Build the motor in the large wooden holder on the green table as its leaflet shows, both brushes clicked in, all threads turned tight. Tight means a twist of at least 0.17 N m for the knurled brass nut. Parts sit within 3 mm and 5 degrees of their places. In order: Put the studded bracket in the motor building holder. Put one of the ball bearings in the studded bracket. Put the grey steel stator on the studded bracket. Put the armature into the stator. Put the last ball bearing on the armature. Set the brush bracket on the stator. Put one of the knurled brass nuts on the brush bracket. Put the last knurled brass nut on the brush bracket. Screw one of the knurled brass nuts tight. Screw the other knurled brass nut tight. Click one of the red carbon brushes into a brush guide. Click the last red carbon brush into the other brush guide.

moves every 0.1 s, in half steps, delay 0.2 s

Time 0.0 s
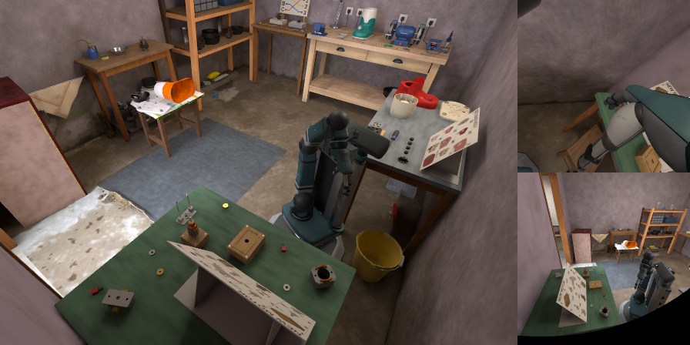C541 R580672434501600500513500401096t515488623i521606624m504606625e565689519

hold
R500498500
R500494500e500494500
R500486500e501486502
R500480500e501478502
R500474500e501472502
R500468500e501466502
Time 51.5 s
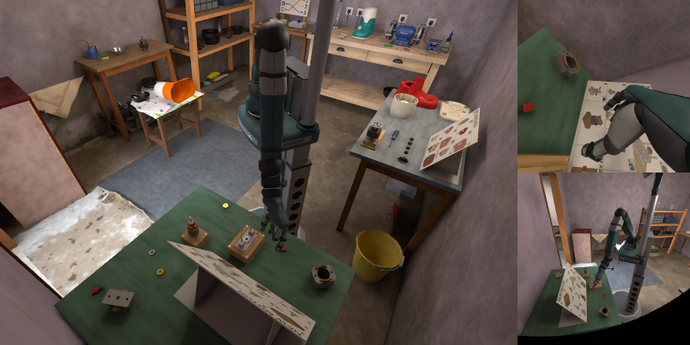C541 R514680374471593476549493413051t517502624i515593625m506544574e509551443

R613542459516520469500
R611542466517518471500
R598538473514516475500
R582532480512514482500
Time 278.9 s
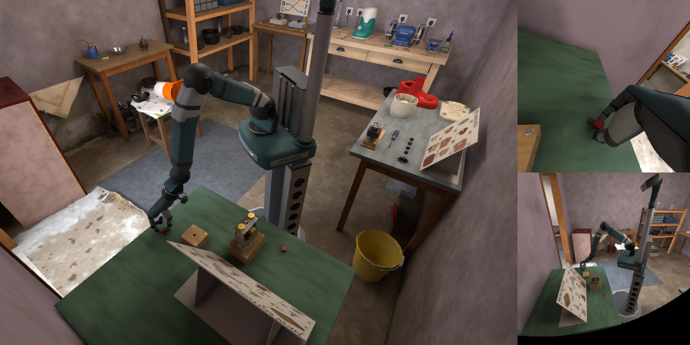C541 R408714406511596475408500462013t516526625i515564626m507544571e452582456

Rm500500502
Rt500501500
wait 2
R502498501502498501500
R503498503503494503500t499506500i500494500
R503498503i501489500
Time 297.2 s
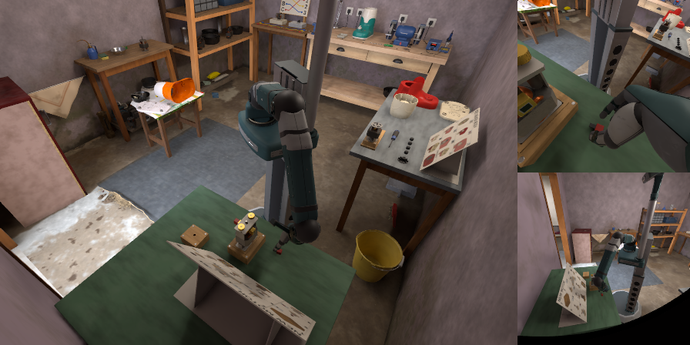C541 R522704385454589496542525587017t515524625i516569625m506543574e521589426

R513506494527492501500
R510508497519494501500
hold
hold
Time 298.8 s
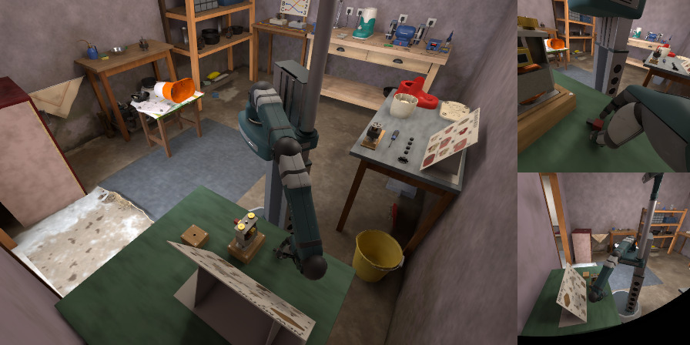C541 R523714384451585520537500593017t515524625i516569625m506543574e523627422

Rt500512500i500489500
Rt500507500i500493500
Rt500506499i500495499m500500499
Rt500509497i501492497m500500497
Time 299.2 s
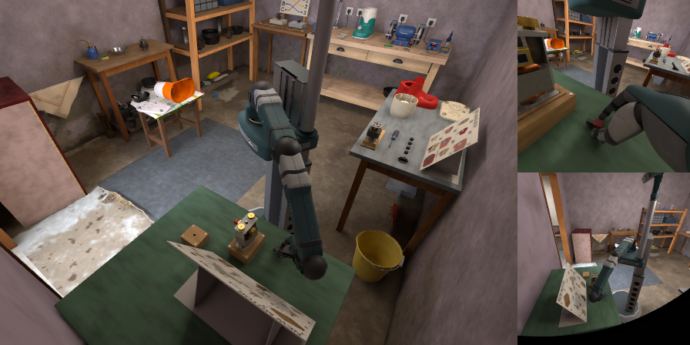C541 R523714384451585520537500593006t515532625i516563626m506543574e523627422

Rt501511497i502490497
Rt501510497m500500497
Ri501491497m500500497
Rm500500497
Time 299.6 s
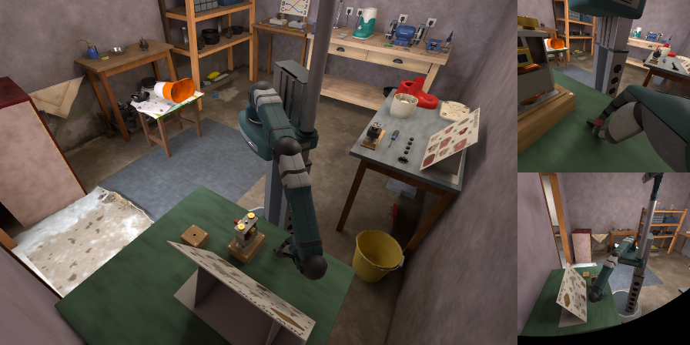C541 R523714384451585520537500593003t515534624i516561625m506543571e523627422

Rm500500497
Rm500500497
R500498500
R500486500m500500497
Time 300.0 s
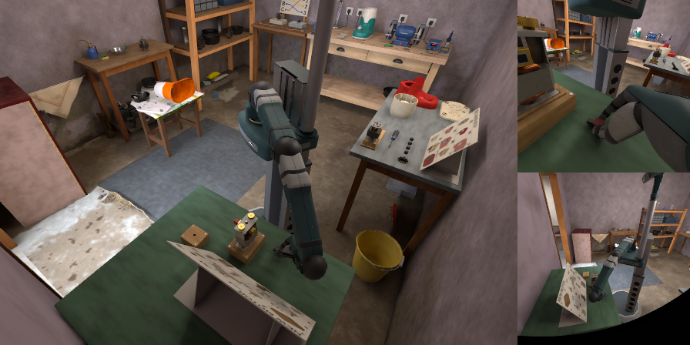C541 R523714384451585520537500593002t515534624i516561625m506544568e523627422

R500472500
R496458499
R491450498500502500500m500501498
R479436493500506500500
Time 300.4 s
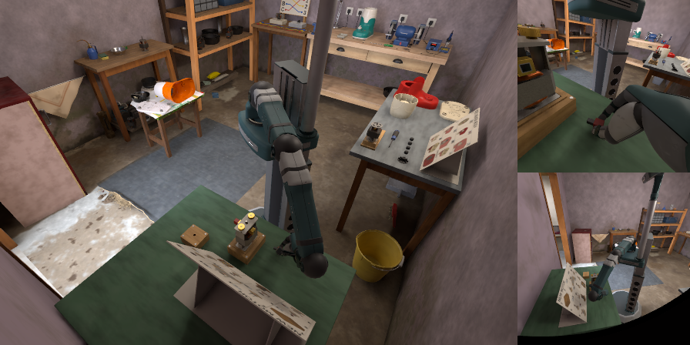C541 R523710384451585520537500593002t515534624i516561625m506544565e523624421

R468426488501508502500
R459420486502510501500
R457422487502512501500
R457424487501512502500
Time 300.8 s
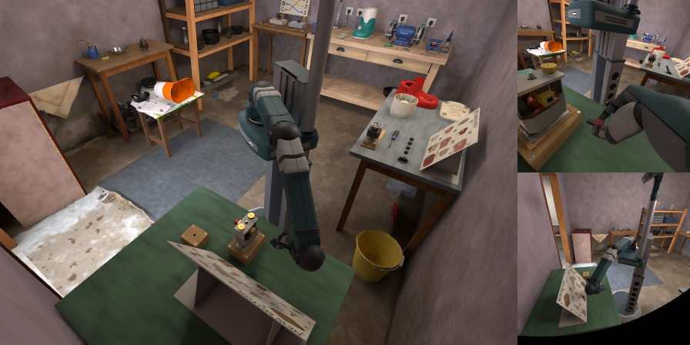C541 R517694382452585523542500591003t515534624i516561625m507545563e519609421

R455424487501512502500
R453426488502512499500
R455432487502510499500
R464450491501510502500
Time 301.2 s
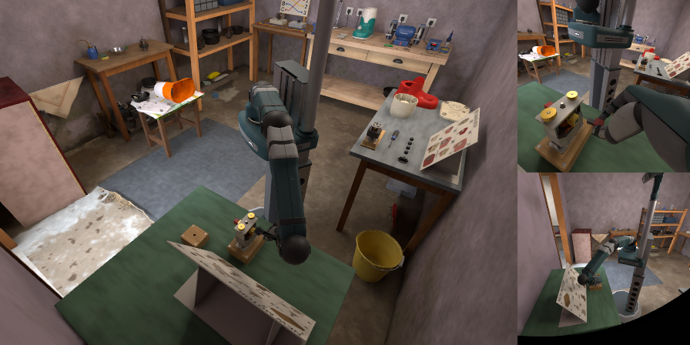C541 R508680380453584526549500587003t515534624i516561625m507545563e514603421

R476466494501508502500
R489484499
R498494501
hold
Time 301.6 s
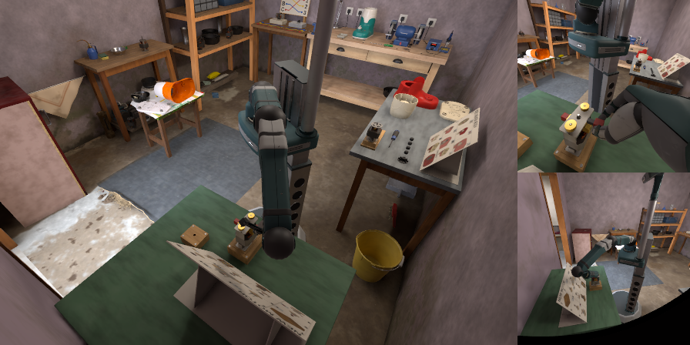C541 R501670378454584530555500584003t515534624i516561625m507545563e508598421

hold
hold
B494500500
B486500500
B483500500
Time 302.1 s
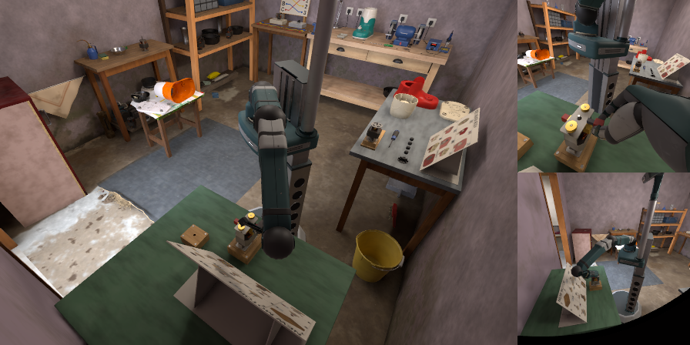C541 R501670378454584530554500584003t515534624i516561625m507545563e508598422

hold
hold
hold
hold
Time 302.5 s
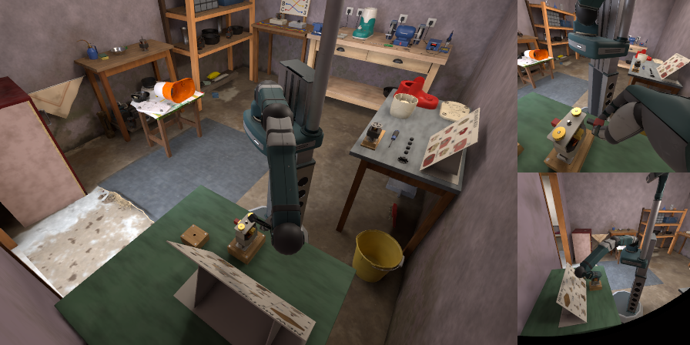C541 R507669381454584530554500584003t515534624i516561625m507545563e513598423

hold
R502482501
R500468500
R501468502
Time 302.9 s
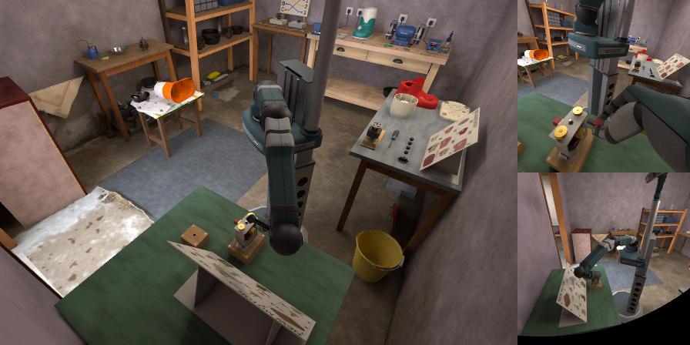C541 R506669380454584530554500584003t515534624i516561625m507545563e512598424

hold
R500514500
R500544500
R500572500
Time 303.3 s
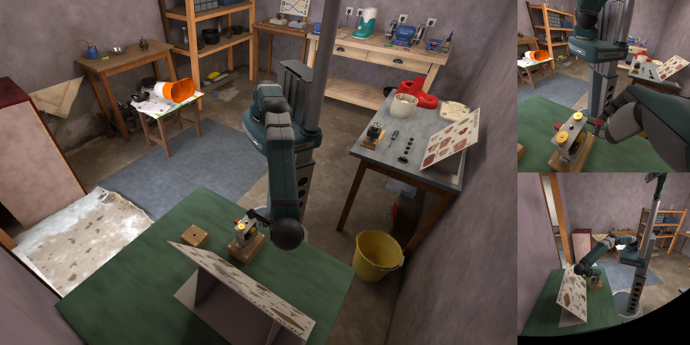C541 R506665381454584530554500584003t515534624i516561625m507545563e512595424

R501586502
R501574502
R500550500
R500524500498500501500
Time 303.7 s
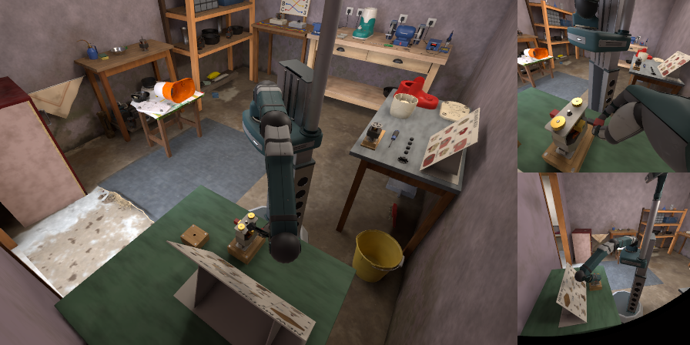C541 R506681381454584530554500584003t515534624i516561625m507545563e513606422

R500510500
R500500500
hold
hold
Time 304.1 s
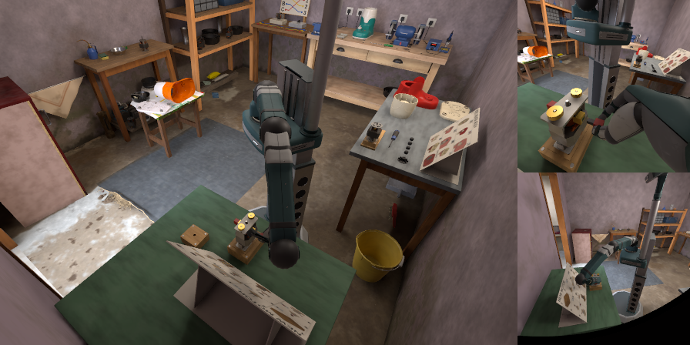C541 R506685380454584530555500584003t515534624i516561625m507545563e513609422

R496500501
R494498502498502501500
R493498504
R493498504500502500500
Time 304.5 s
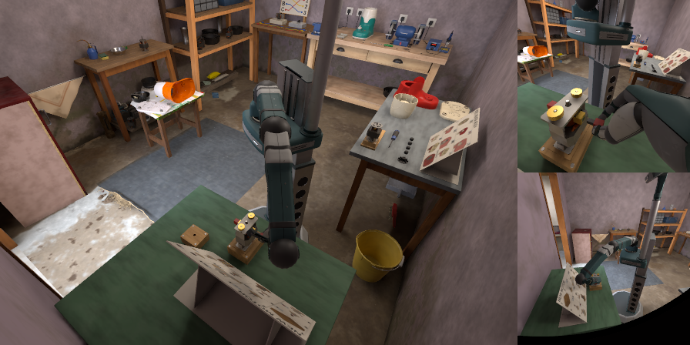C541 R506685381454584530555501584003t515534624i516561625m507545563e512608422

R495500504
hold
hold
hold
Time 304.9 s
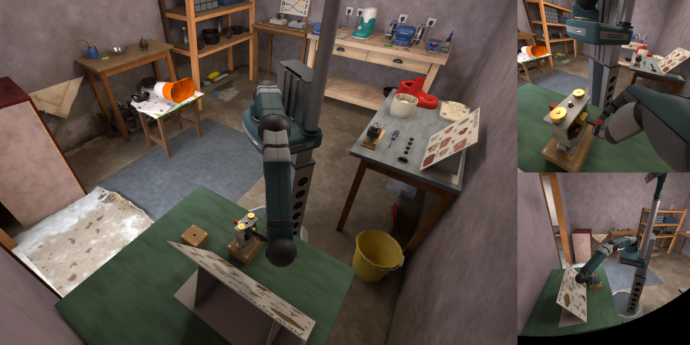C541 R505685381454584530556501583003t515534624i516561625m507545563e512607422

R499500502
R497500503
R495500504500502500500
R495500504
R495500504
R495498504
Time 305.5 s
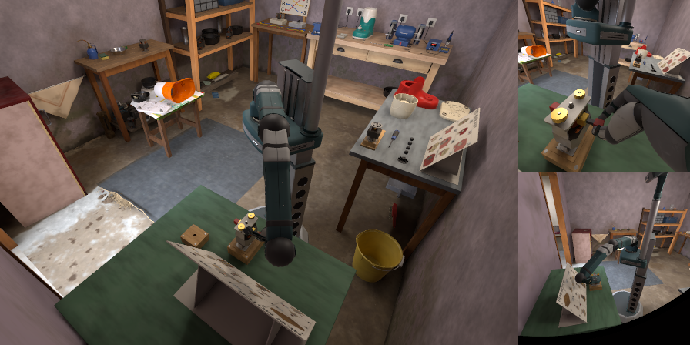C541 R504685382454584530556501583003t515534624i516561625m507545563e511606422

R497498503
hold
hold
R495500504500502500500
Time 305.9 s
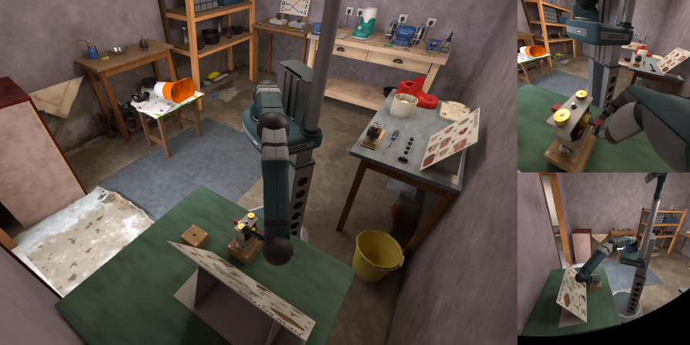C541 R503685382455584530557501582003t515534624i516561625m507545563e511605422

R491500506
R489500507500502500500
R491500506500502500500
R493498504
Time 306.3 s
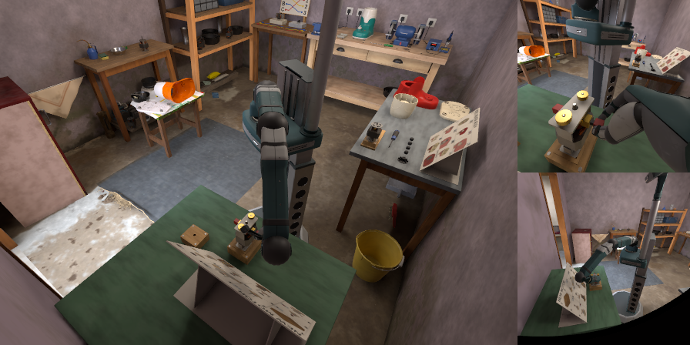C541 R502685383455584531557501582003t515534624i516561625m507545563e510604422

R493498504500502500500
hold
hold
hold
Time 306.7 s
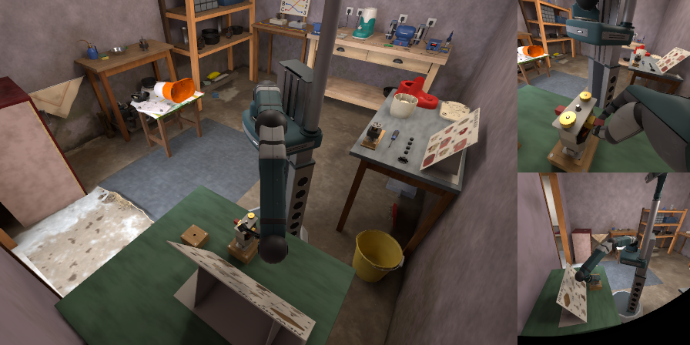C541 R501685384455584531558501581003t515535624i516561625m507545563e509603422

R502500499
R504500499
R504500499
R506498498500500500500
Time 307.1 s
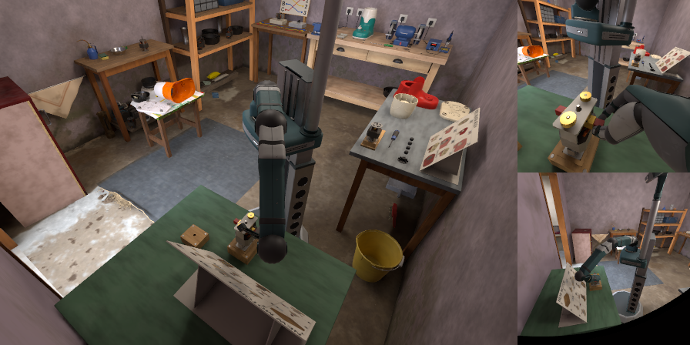C541 R501685384455584531558501581003t515535624i516561625m507545563e509603422

hold
hold
hold
R498498501t502518493i503483494m500500501
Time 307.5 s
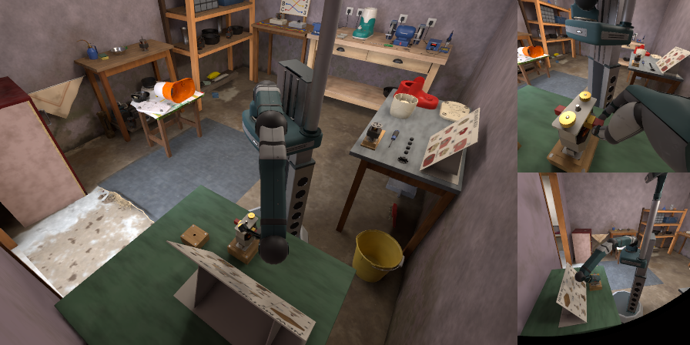C541 R501685383455584531558501581003t516534624i516561625m507545563e509604422

R496498501t502518494
Rt501506498i501494498
Rt500498500i500501500m500500499
Rt501496500i500503500m500500499
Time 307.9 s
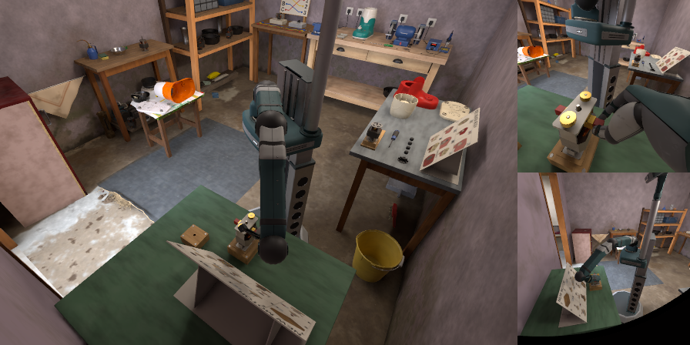C541 R501685383455584531558501581002t515535624i516561625m507545564e509603422

Rt501494500i500505500
Rt500491500i499507500m500500502
Rt499494500i499505500m500499507
Ri500502500m500499509
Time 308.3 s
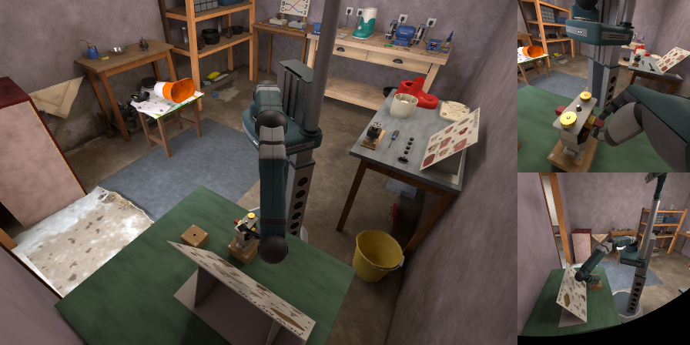C541 R501684384455584531558501581009t516530624i516565625m507545563e509603422

hold
R504494499m500500505
R507486496500498500500
R507470496
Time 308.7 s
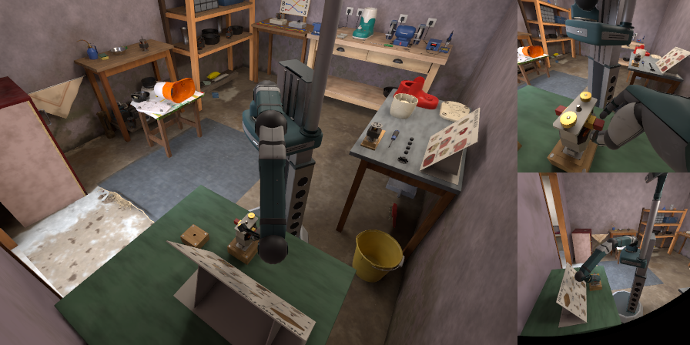C541 R501684383455584531558501581015t515525624i515569625m507543572e509603422

R504452499
R501436502
R499426502
R500420500
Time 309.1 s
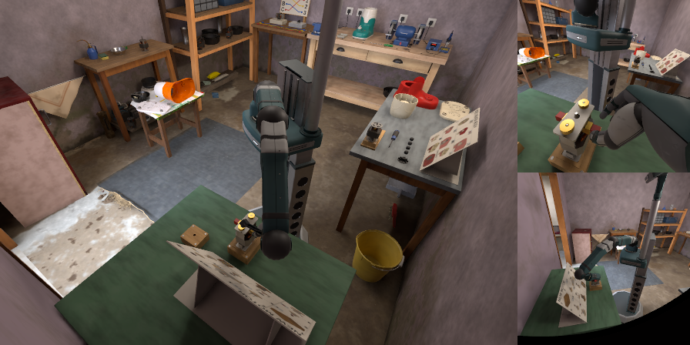C541 R502675383455584531557501582015t515525624i515569625m507543574e510597424

R500424500
R500440500
R501458502
R500478500
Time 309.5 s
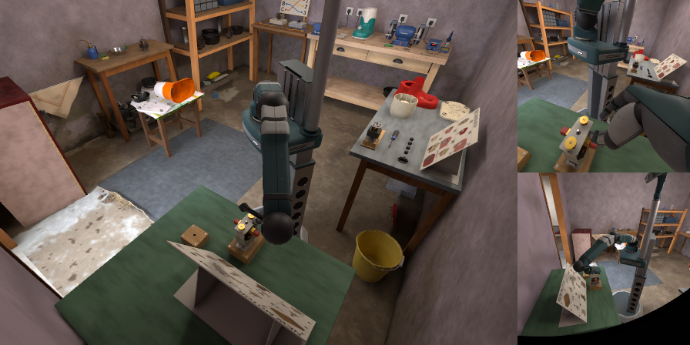C541 R502661383455584531557501582015t515525624i515569625m507543574e510590426

hold
hold
hold
hold
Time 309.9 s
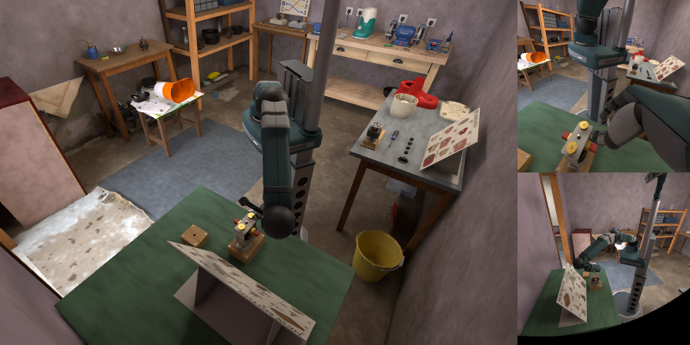C541 R502657383455584531557501582015t515525624i515569625m507543574e510588427

hold
hold
hold
hold
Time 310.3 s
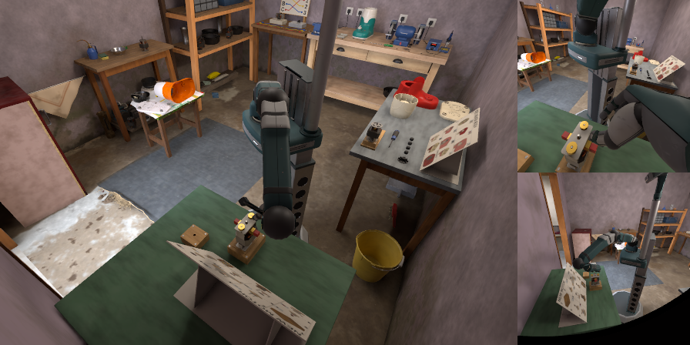C541 R502657383455584531557501582015t515525624i515569625m507543574e510588427

hold
hold
hold
hold
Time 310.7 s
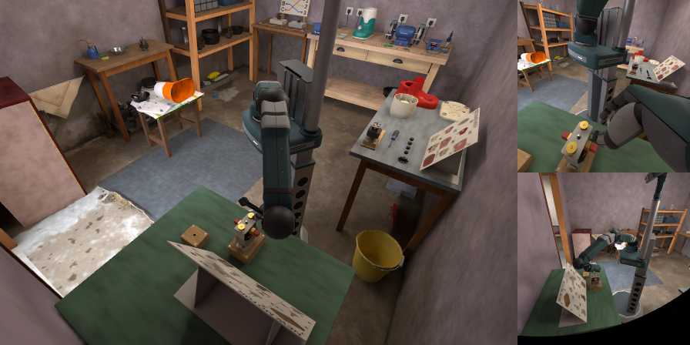C541 R502657383455584531558501582015t515525624i515569625m507543574e510588427

done
